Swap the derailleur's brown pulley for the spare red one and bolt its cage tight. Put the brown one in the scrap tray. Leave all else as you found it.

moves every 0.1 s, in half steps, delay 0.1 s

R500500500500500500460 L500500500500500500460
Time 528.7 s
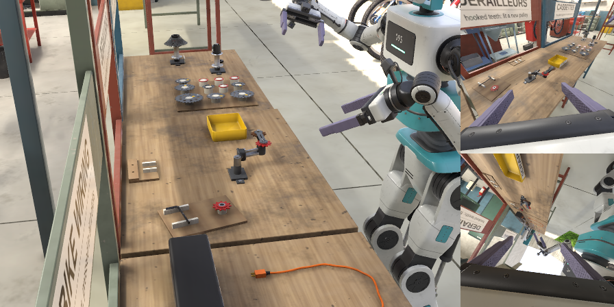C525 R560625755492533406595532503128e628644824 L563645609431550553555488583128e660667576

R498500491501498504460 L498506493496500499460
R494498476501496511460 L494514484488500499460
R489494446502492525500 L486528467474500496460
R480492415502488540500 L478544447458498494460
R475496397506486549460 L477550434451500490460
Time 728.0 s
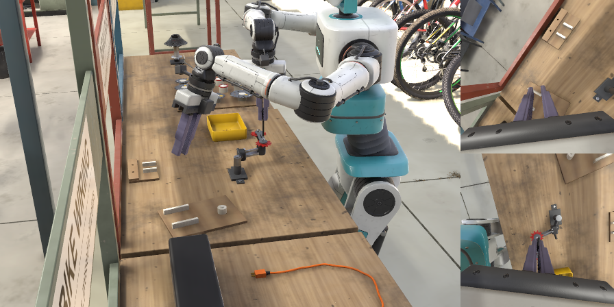C525 R520662657500600500401500515004e518601732 L461664601467594492553526581020e545616567

R500510500
R502514500
R500514500
R500510500
R500506500
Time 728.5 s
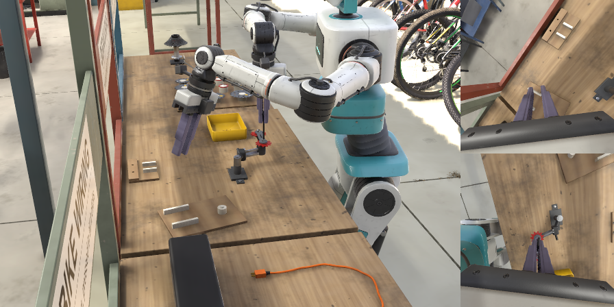C525 R520665657500600500401500516004e518603732 L461664601466594492553526581020e545616567

R500504500
hold
hold
R498502501500548500500
R496502501500596500500
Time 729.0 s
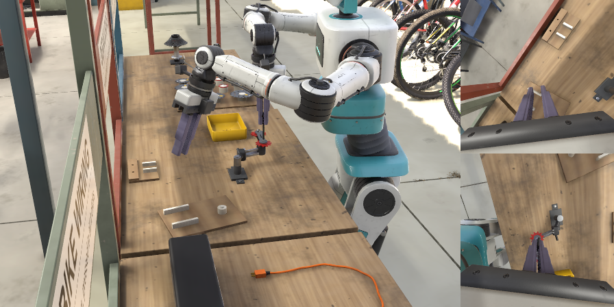C525 R520666657500600500402500520004e518603732 L461664601466594492553526581020e545616567

R495502503500612500500
R495502503500614500500
R497502503500614500500e503482505
R499502504500614500500
R499502504500616500500
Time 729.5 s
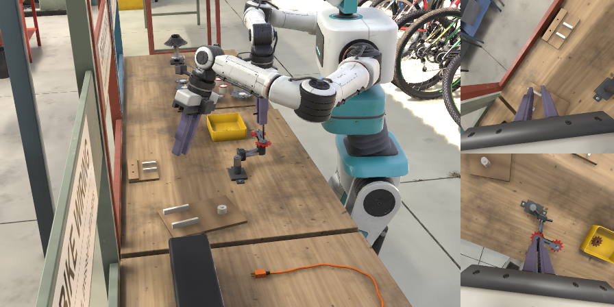C525 R519666658500600500470500595004e518600733 L461664602467594492553526581020e545616567

R501502504500610500500
R501502502500582500500
R501502502500554500500
R502502500500540500500
R502502500500538500500
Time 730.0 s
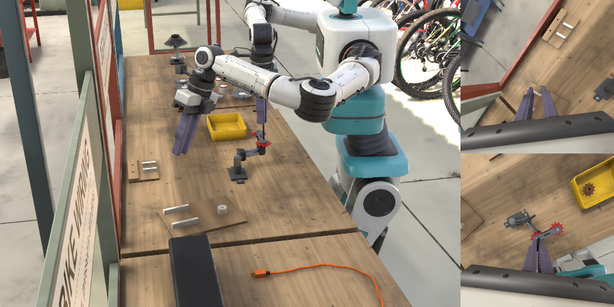C525 R519666659500600500546500589004e519596734 L461664602466594492553526581020e545616567

R500500500500492500500
hold
hold
hold
hold
R501502502500544500500
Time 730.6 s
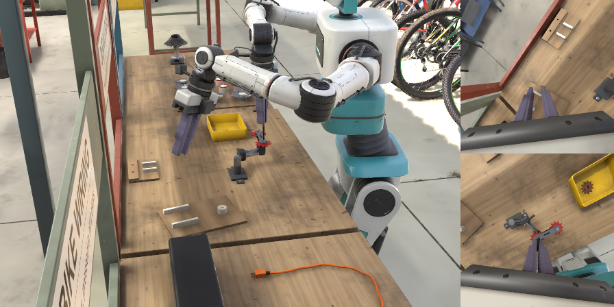C525 R519666659500600500546500589004e519596734 L461664602466594492553526581020e545616567

R501502502500588500500
R503504503500604500500
R503504503500602500500
R504504501500576500500
R502504500500550500500
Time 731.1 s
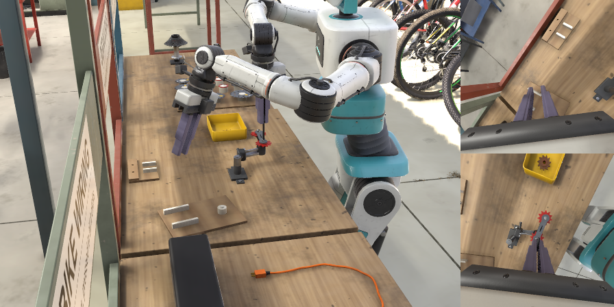C525 R520666660500600500595500530004e520593734 L461664602466594492553526581020e545616567

R502504500500538500500
R500504500500534500500
R500504500500534500500
R500504500500534500500
R502504500500534502500
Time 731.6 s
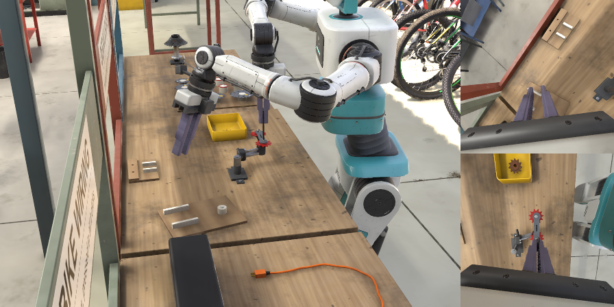C525 R520666660501600500600499495004e521591734 L461664602466594492553526581020e545616567

R502504499500534502500
R500504498500534500500e507484496
R500500500500500500500e500500500
hold
hold
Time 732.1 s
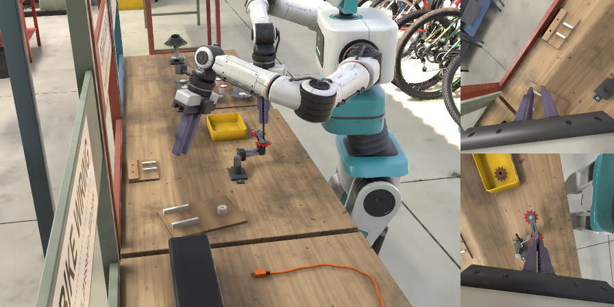C525 R521666660500600500597500478004e521589734 L461664601466594492553526581020e545616567

hold
hold
R500500500500504500500
R500502500500522500500
R502502499500542500500
R502502499500552500500
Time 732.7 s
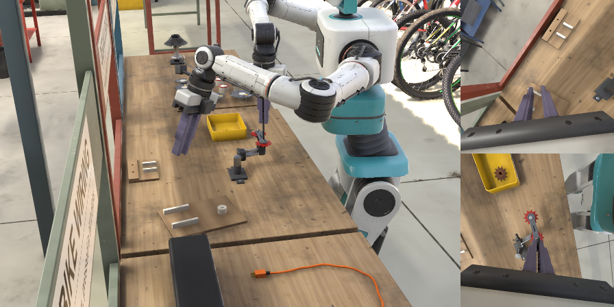C525 R521666660500600500596500471004e521589734 L461664602466594492553526581020e545616567

R502502499500554500500
R502502499500554500500
R500500500500492500500
R498500501500470500500
hold
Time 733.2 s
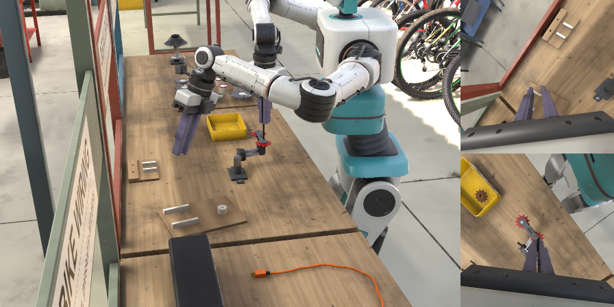C525 R521666659500600500582500443004e522588734 L461664601466594492553526581020e545616567

R500500500
hold
R500500500500502500500
R500500498500528500500
R502500499500558500500
R502500499500546500500
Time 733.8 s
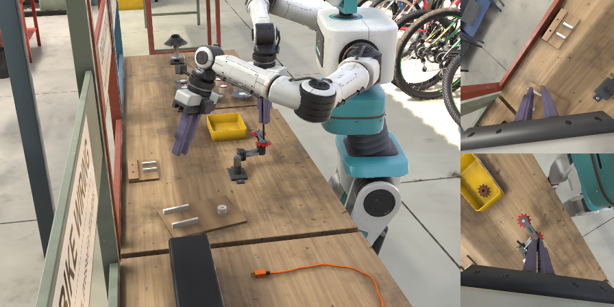C525 R521666659500600500580500440004e522588734 L461664602466594492553526581020e545616567

R500500500500518502500
R500500500500506502500
hold
hold
R500500502500484500500
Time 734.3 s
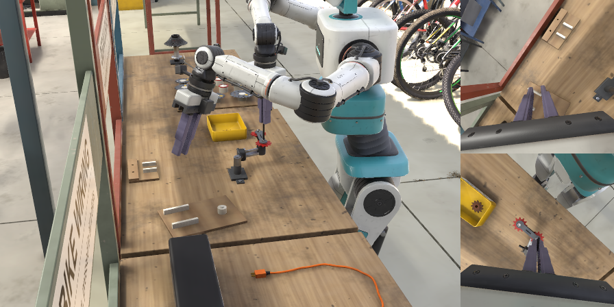C525 R521666659500600500566500425004e523586733 L461664601466594492553526581020e545616567

R498500501500468500500
R498496501500476500500
R500490500
R500486500500498500500
R500484500500496500500
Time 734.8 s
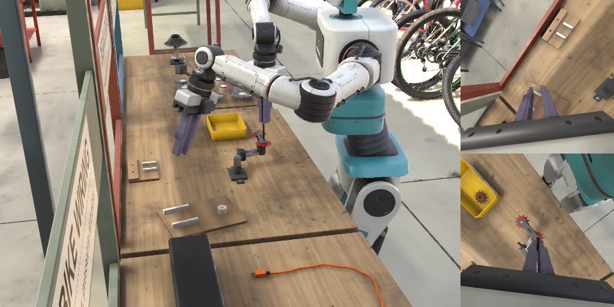C525 R521665659500600500576500435004e522587734 L461664601466594492553526581020e545616567

R500478502500486500500
R499474504500470500500
R498480510500436500500
R496492516500402500500
R496498517500388500500
